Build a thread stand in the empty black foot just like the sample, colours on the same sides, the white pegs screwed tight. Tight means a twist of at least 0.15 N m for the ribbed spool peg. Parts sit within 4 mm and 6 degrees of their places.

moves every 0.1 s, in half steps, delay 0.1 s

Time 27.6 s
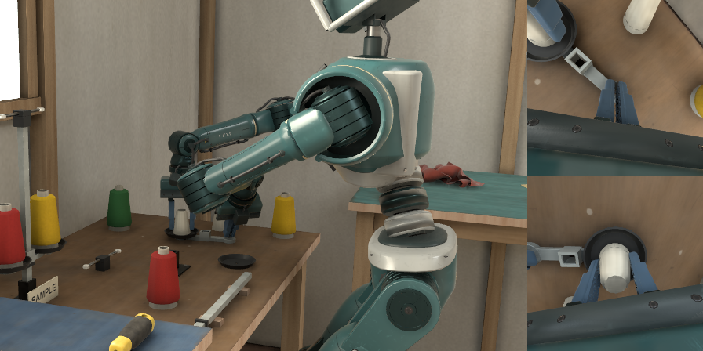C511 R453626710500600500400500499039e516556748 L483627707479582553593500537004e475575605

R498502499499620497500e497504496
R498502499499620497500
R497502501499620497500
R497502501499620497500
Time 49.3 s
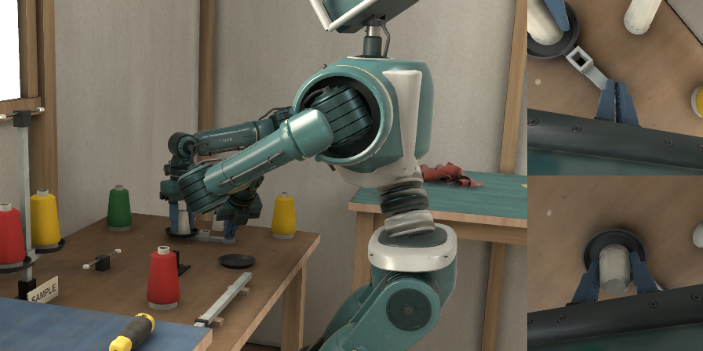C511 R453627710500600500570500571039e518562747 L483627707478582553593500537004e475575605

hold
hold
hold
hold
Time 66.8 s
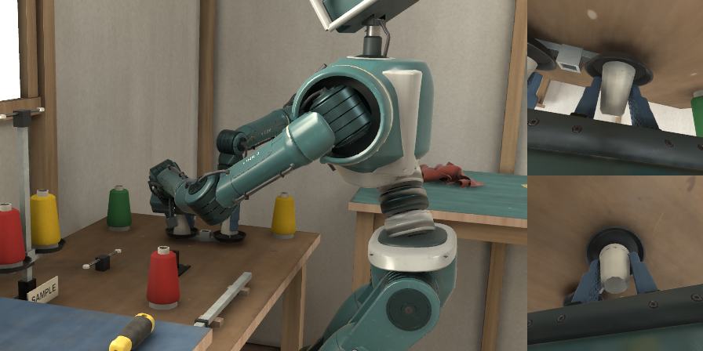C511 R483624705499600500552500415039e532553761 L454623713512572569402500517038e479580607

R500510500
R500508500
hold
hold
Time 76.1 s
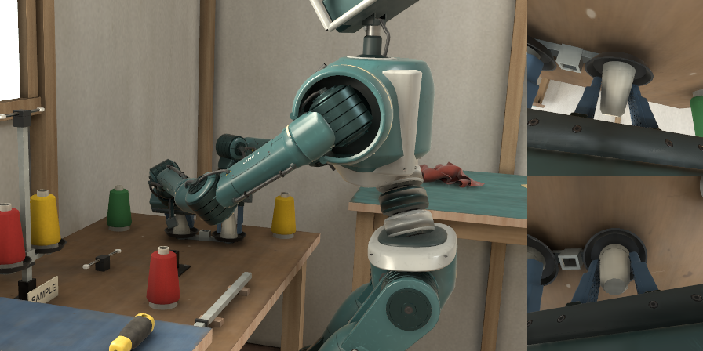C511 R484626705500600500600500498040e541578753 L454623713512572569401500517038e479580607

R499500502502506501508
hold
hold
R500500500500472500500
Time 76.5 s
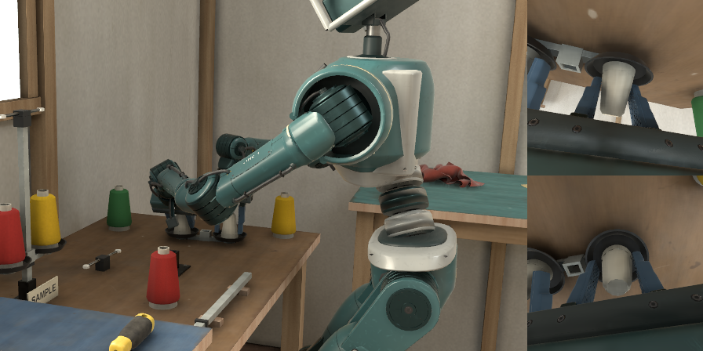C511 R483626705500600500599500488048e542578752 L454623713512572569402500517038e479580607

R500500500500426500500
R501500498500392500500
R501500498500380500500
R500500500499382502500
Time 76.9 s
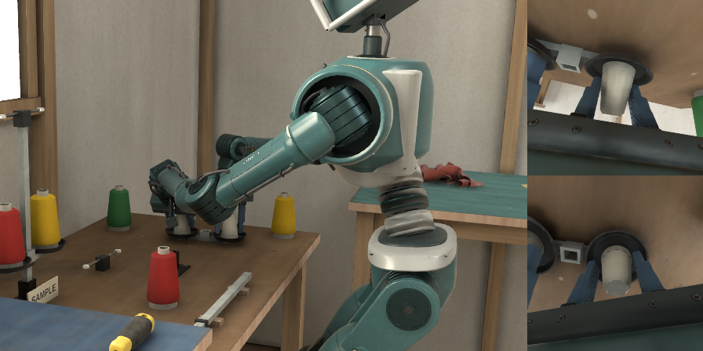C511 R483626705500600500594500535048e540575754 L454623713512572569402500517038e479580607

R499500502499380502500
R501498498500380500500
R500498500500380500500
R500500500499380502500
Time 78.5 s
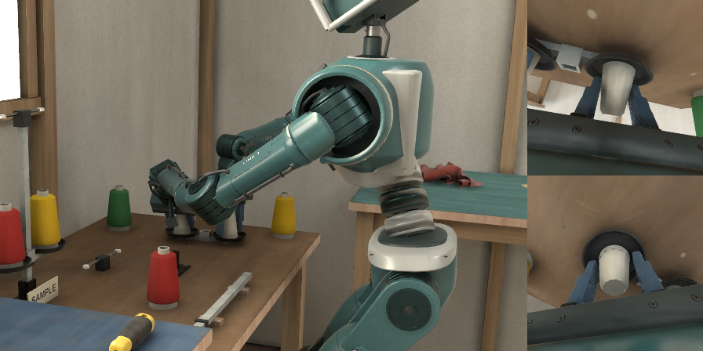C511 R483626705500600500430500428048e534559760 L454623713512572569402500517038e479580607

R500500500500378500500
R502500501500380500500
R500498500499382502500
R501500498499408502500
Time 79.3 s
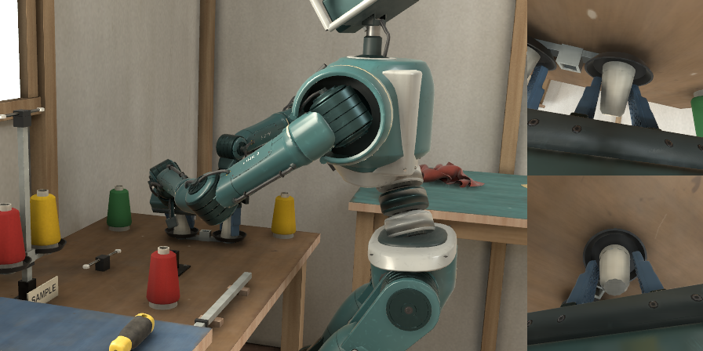C511 R484626705500600500552500415048e532554760 L454623713512572569402500517038e479580607

R500500500500500500460
R500500500500500500460
R500500500500500500460
R500500500500500500490
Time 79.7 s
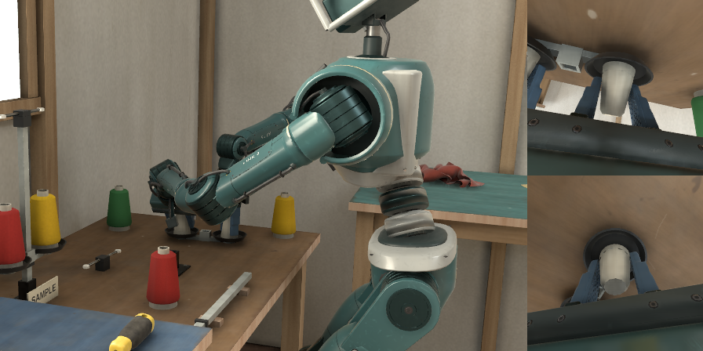C511 R484626705500600500552500415040e532554760 L454623713512572569402500518038e479580607

R500500500500526500490
R500500500501574498490
R500500500501608498500e501508498
R500500500501618498500
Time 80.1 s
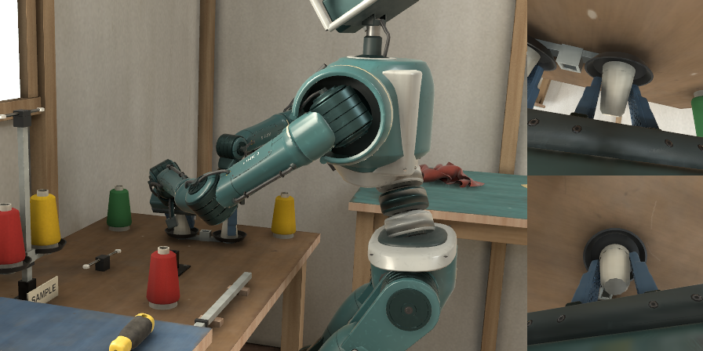C511 R484626705500600500519500402040e532555760 L454623713512572568402500518038e479580607

R500500500498618499500
R500500500498618499500
R500500500500620500500
R500500500500620500500
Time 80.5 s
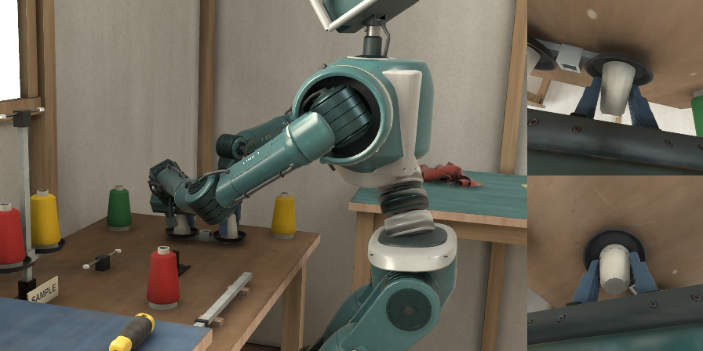C511 R484626705500600500437500423039e534558760 L454623713512572568402500518038e479580607

R500500500500620500500
R500500500498618499500
R498500499498618499500
R498500499501620498500
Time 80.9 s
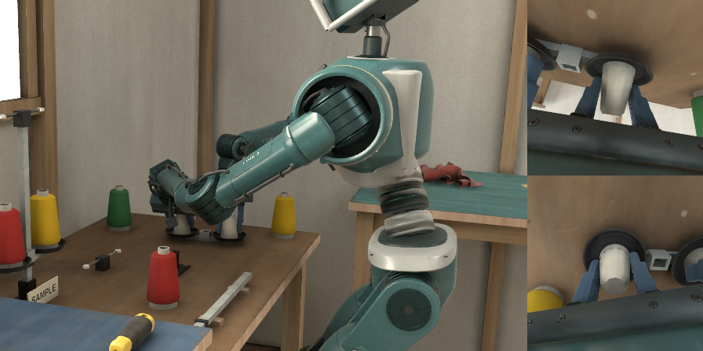C511 R484626705500600500400500501039e535561759 L454623713512572568402500518038e479580607

R500500500501620498500
R500500500500620500500
R500500500498618499500
R497500501498620499500e504514495
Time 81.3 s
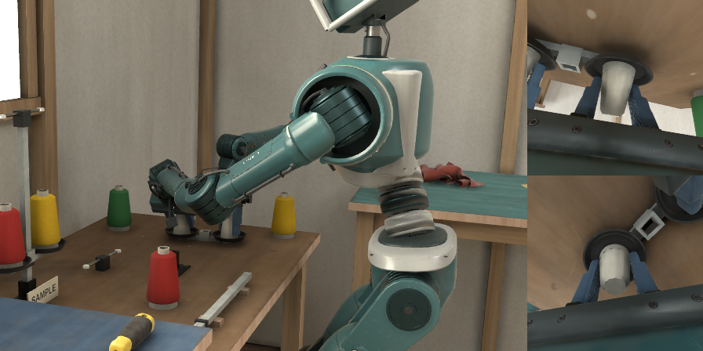C511 R484626705500600500437500578039e537566758 L454623713512572568402500518038e479580607

R497500501501620498500
R497500501501620498500
R497500501500620500500
R497500501500620500500
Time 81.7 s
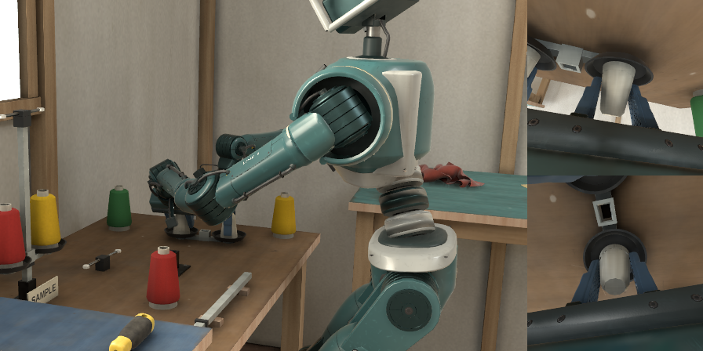C511 R484626705500600500521500598039e538569757 L454623713512572569401500517038e479580607

R497500501500618500500
R499500502500618500500
R499500502500620500500
R497500501500620500500
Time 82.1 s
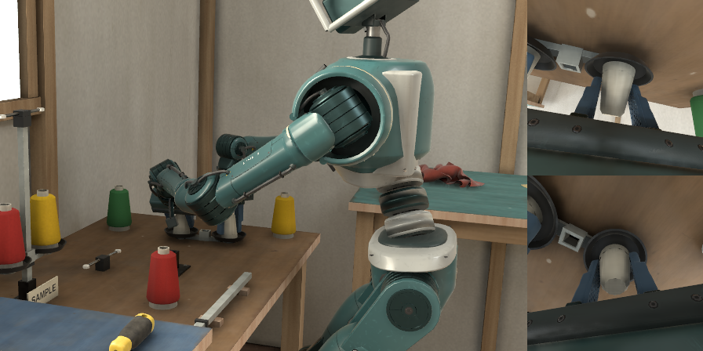C511 R484626705500600500589500545039e540574755 L454623713511572569401500517038e479580607

R497500501500596500500
R499500502500554500500
R499500502500520500510
R497500501502506501509
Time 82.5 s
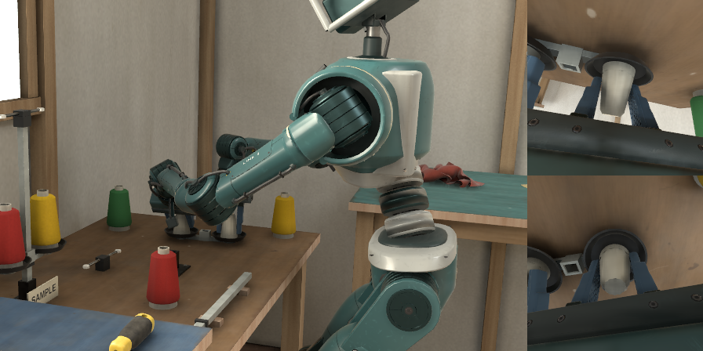C511 R484626705500600500599500489039e542578753 L454623713511572569401500517038e479580607

hold
hold
R503500499500472500500
R503500499500424500500
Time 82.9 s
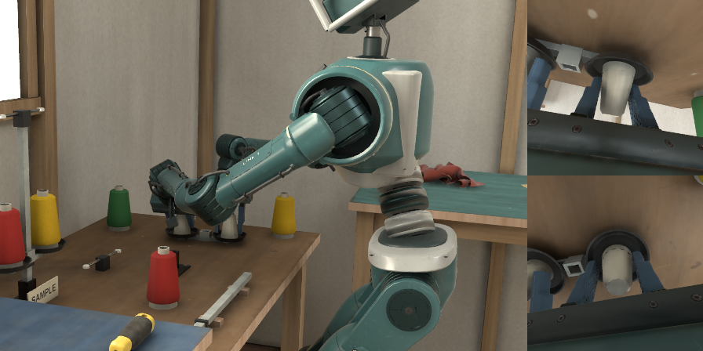C511 R483626705500600500600500490048e542579752 L454623713512572569402500517038e479580607

R500500500500390500500
R500500500500382500500
R500500500500380500500
R500500500499380502500
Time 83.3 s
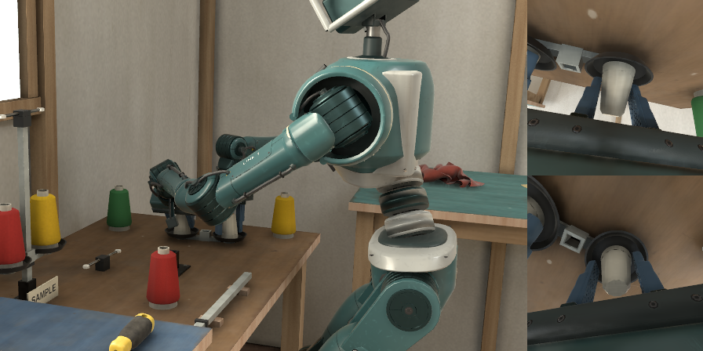C511 R483627705500600500577500564048e540574755 L454623713512572569402500517037e479580607

R500500500499380502500
R500500500499380502500
R501500498500380500500e489472510
R501500498502380501500
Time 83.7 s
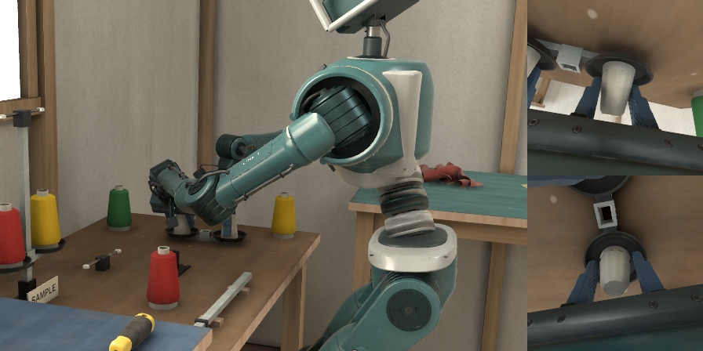C511 R483627705500600500498500600048e538570757 L454623713512572569402500517037e479580607

R500498500501380503500
R500500500499380502500
R500500500500380500500
R500500500500380500500
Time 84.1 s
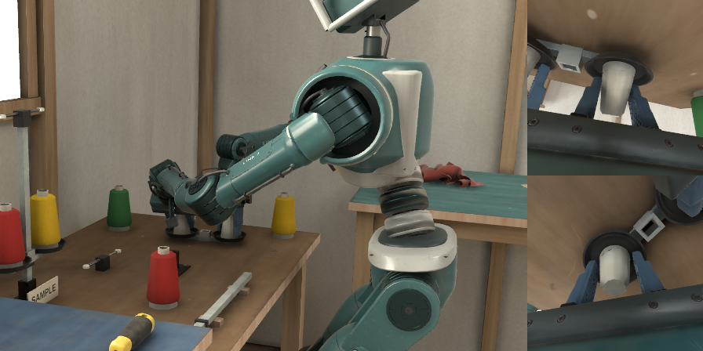C511 R483627705500600500421500561048e536565758 L454623713512572569402500517037e479580607

R500500500500380500500
R500500500499380502500
R500500500499380502500
R502500501500382500500
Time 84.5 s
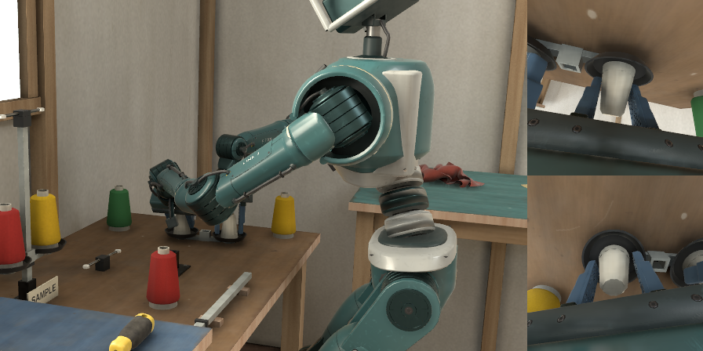C511 R483627705500600500403500476048e535561759 L454623713512572569402500517037e479580607

R501500498500380500500
R500500500499378502500
R500500500499380502500
R500500500501380503500e490478502
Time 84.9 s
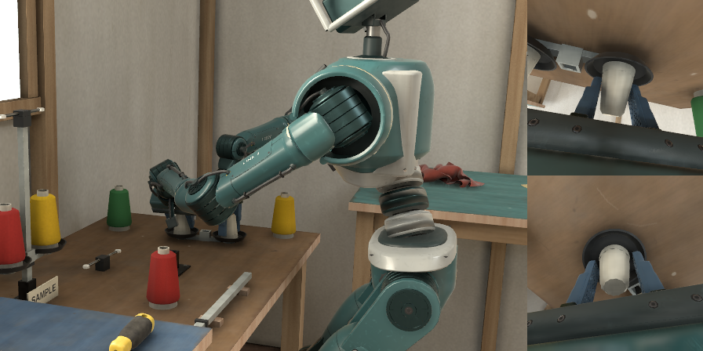C511 R484627705500600500458500409048e534558760 L454623713512572569402500517037e479580607

R501500498502380501500
R501498498500380500500
R500500500500408500500
R499500502500456500500
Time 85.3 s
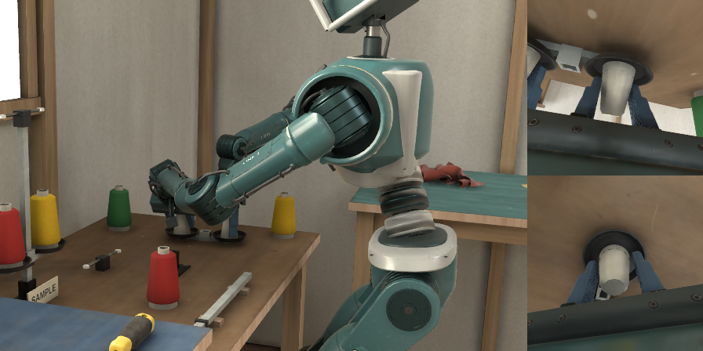C511 R484626705500600500542500409048e532554760 L454623713512572569402500517037e479580607

R500500500500488500500
hold
hold
R500500500500500500460
R500500500500500500460
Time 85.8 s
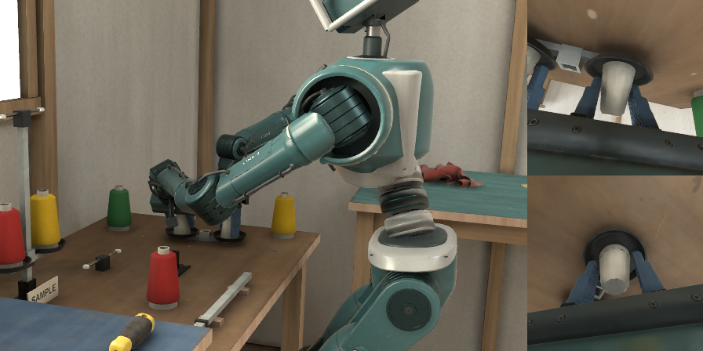C511 R484627705500600500552500415048e532553760 L454623713512572569402500517037e479580607

R500500500500500500460
R500500500500500500490
R500500500500526500490
R500500500500574500490
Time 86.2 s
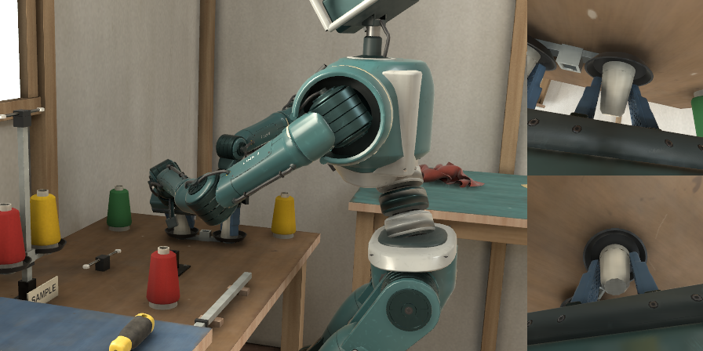C511 R483627705500600500552500415040e532553760 L454623713512572569402500518037e479580607

R500500500500608500500
R500500500501618498500
R500500500501618498500
R500500500500620500500
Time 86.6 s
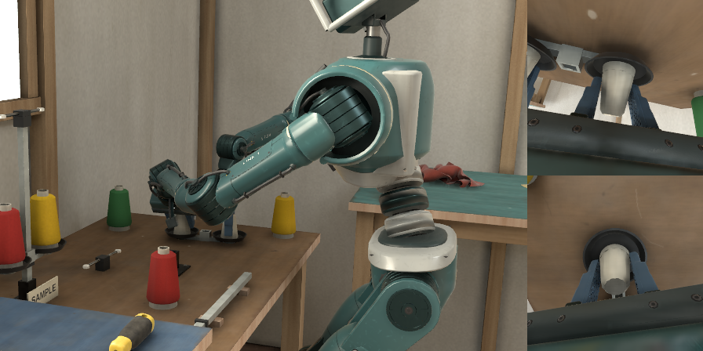C511 R484627705500600500487500401040e533556760 L454623713512572569402500518037e479580607

R500500500500618500500
R500500500498620499500
R500500500499620497500
R500500500501618498500
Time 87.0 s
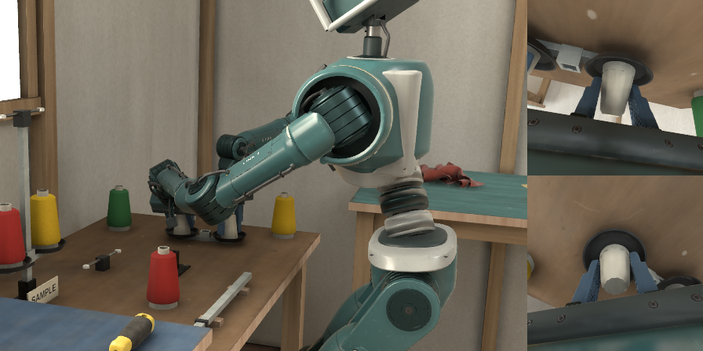C511 R484627705500600500414500448040e535560760 L454623713512572568402500518037e479580607

R500500500501620498500
R500500500499620497500e504510497
R498500499499620497500
R498502499499618497500
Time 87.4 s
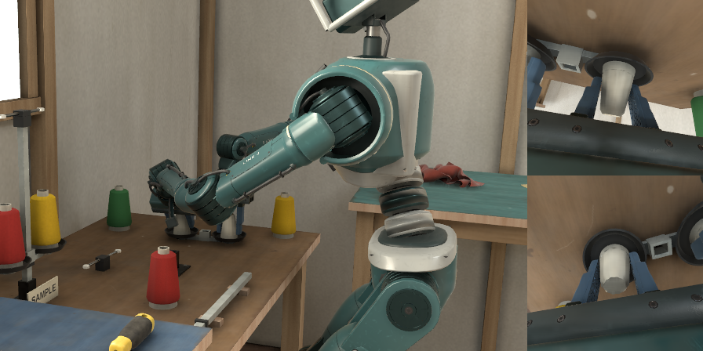C511 R484627705500600500406500534040e536563759 L454623713512572568402500518037e479580607

R498502499499620497500
R499500502498618499500
R499500502500620500500
R497500501501620498500
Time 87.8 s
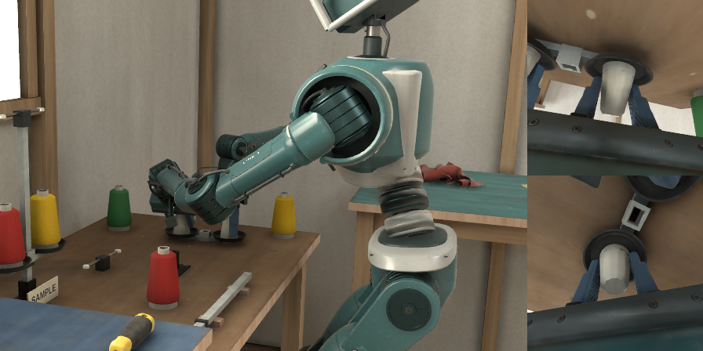C511 R484627705500600500466500594040e537567758 L454623713512572568402500518037e479580607

R498500499501620498500
R497500501500618500500
R497500501500618500500
R497500501500620500500
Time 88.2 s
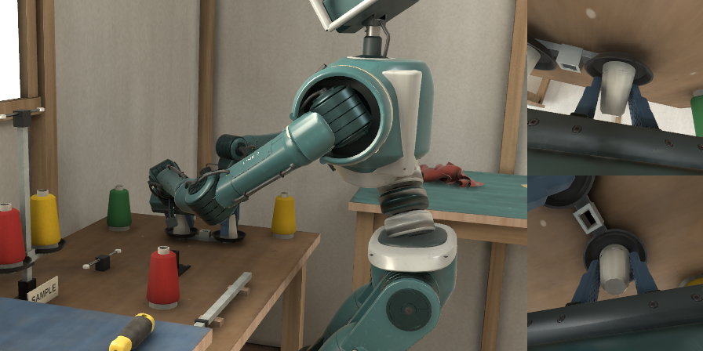C511 R484627705500600500552500586040e539572756 L454623713512572569401500517037e479580607

R497500501500620500500
R499500502500618500500
R499500502500594500500
R497500501500556500500
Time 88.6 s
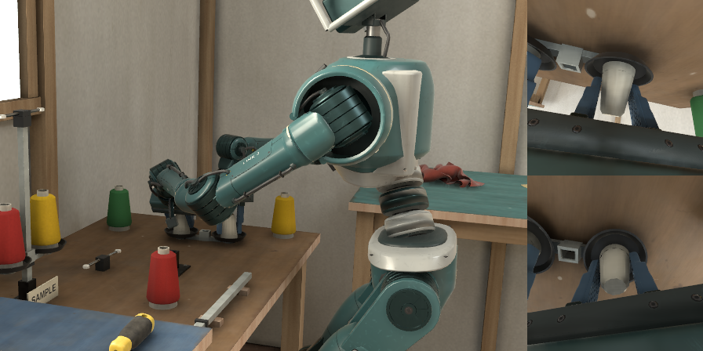C511 R484627705500600500599500514040e541577754 L454623713512572569401500517037e479580607

R497500501500522500510
R497500501500506500508
hold
hold
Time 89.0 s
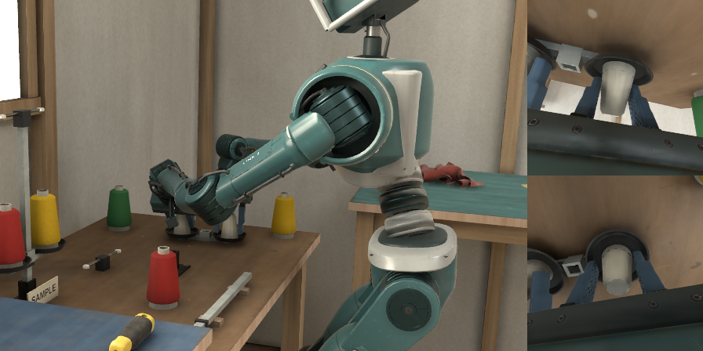C511 R483627705500600500599500488048e542578753 L454623713512572569402500517037e479580607

R501500498500472500500
R501500498502426501500
R502500501502392501500
R500500500500382500500
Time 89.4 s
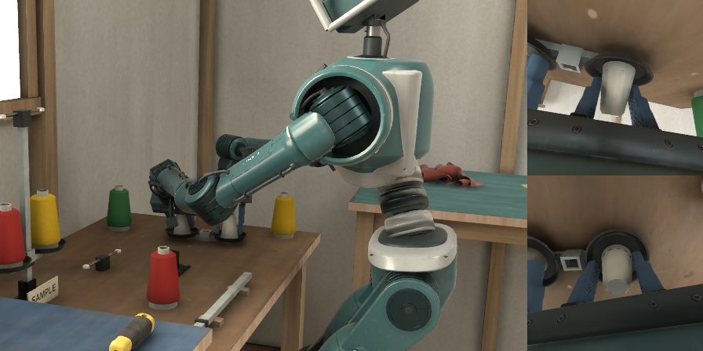C511 R483627705500600500599500514048e541577753 L454623713512572569402500517037e479580607

R500500500499380502500
R500500500499378502500
R500500500500380500500
R500500500502382501500
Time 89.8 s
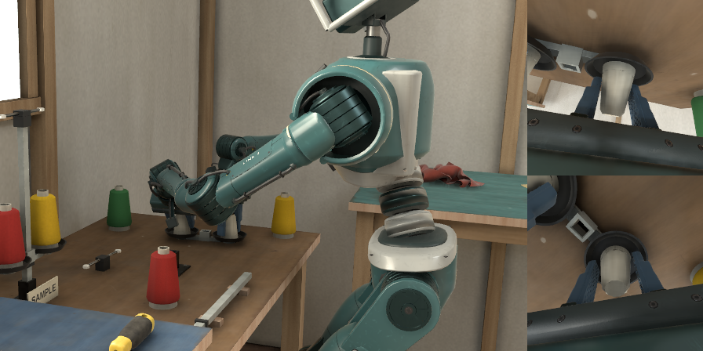C511 R483627705500600500551500586048e539572756 L454623713512572569402500517037e479580607

R500500500499380502500
R500500500499380502500e492472512
R500500500499380502500
R501498498500380500500
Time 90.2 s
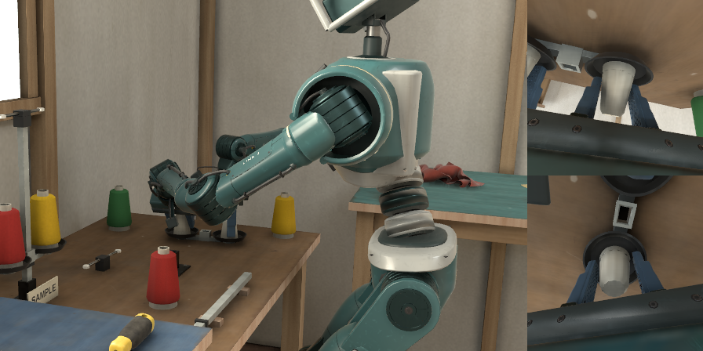C511 R483627705500600500465500594048e537567758 L454623713512572569402500517037e479580607

R500500500500378500500
R500500500499380502500
R502500501499380502500
R501500498499380502500
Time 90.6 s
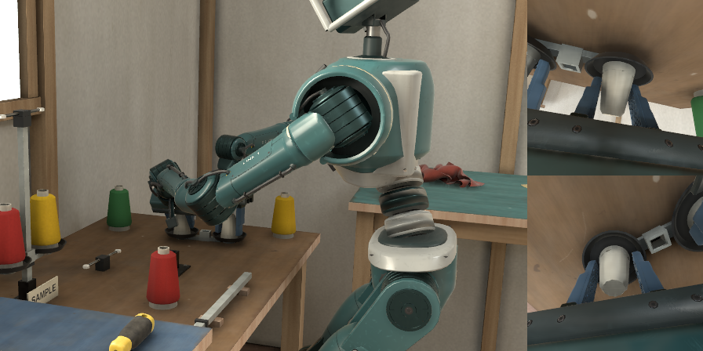C511 R483627705500600500405500532048e535563759 L454623713512572569402500517037e479580607

R500500500501380503500
R500500500502380501500
R500500500500380500500
R501500498500380500500
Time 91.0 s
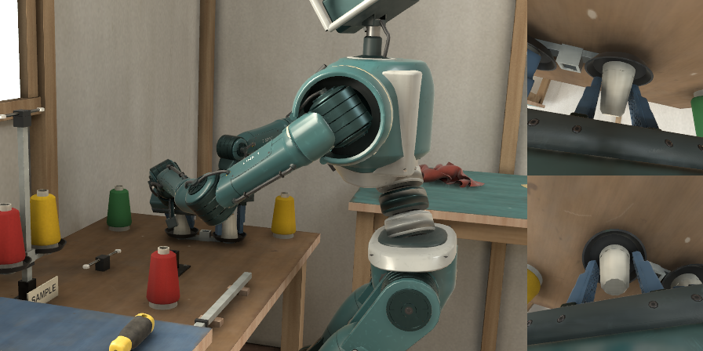C511 R484627705500600500416500446048e534560760 L454623713512572569402500517037e479580607

R500500500499380502500
R500498500499380502500e492478503
R500500500500380500500
R500500500502380501500
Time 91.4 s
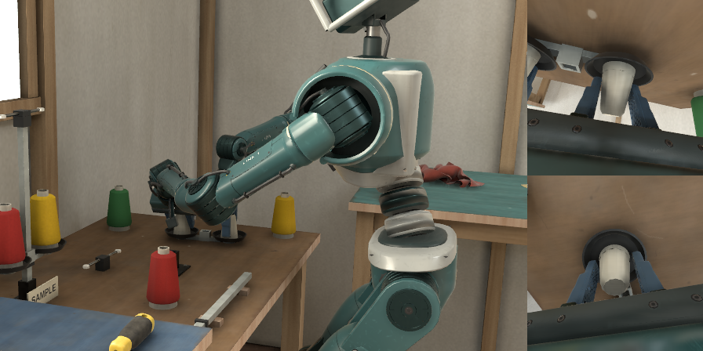C511 R484627705500600500490500401048e533556760 L454623713512572569402500517037e479580607

R500500500499408502500
R500500500499454502500
R500500500
hold
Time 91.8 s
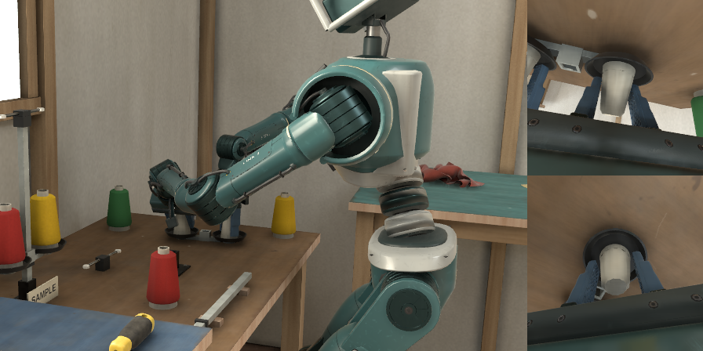C511 R483627705500600500552500415048e532553760 L454623713512572569402500517037e479580607

hold
R500500500500500500460
R500500500500500500460
R500500500500502500460
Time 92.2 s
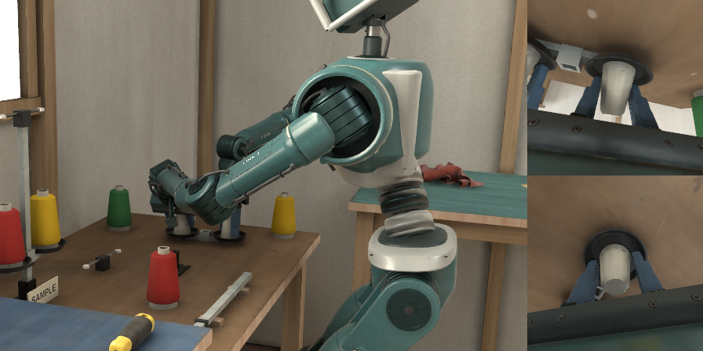C511 R483627705500600500553500415042e532553760 L454623713512572569402500517037e479580607

R500500500500502500490
R500500500500500500490
R500500500500500500490
R500500500501524498500
R500500500501570498500
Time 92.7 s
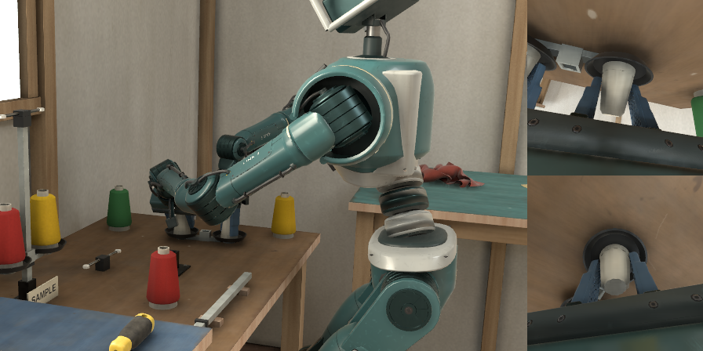C511 R483627705500600500552500415039e532554760 L454623713512572569402500517037e479580607

R500500500500602500500
R500500500498610499500
R500500500498612499500
R500500500499612497500
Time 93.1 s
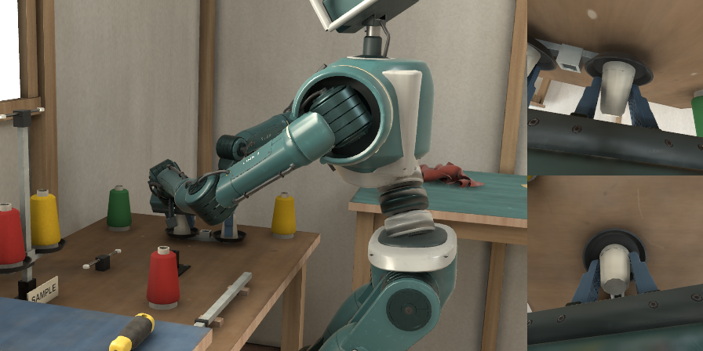C511 R483627705500600500490500401039e533556760 L454623713512572568402500518037e479580607

R500500500499614497500
R500500500501614498500
R500500500500612500500
R500500500500612500500e504508497
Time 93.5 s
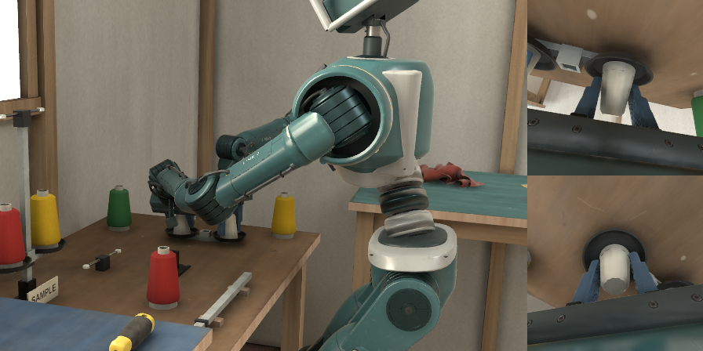C511 R483627705500600500419500442039e534560760 L454623713512572568402500518037e479580607

R500500500501612498500
R500500500499614497500
R500500500498614499500
R500500500501612498500
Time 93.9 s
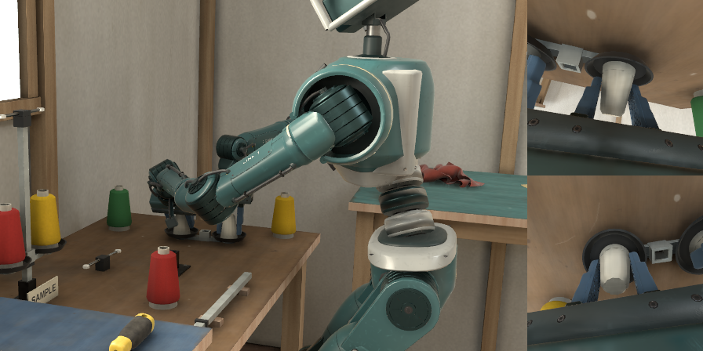C511 R484627705500600500402500522039e536562759 L454623713512572568402500518037e479580607

R498500499499614497500
R498500499498614499500
R497500501498604499500
R497500501500590500500
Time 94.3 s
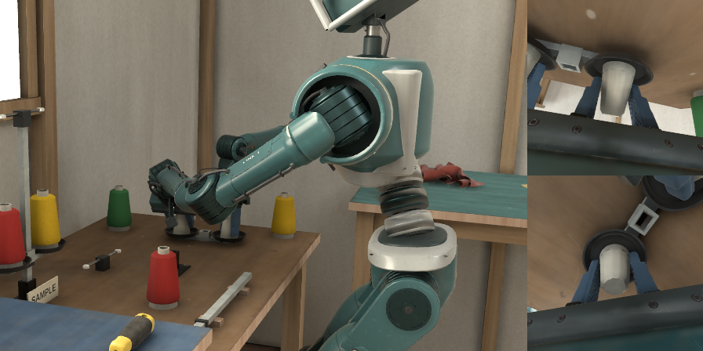C511 R484627705500600500451500587039e537566758 L454623713512572568402500517037e479580607

R497500501500572500500
R497500501500556500500
R497500501500542500500
R497500501500532500500
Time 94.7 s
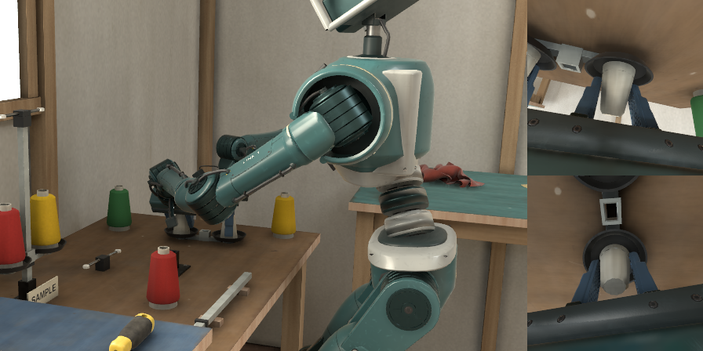C511 R484627705500600500504500600039e538569757 L454623713512572569402500518037e479580607

R497500501500520500500
R499500502500510500500
hold
hold
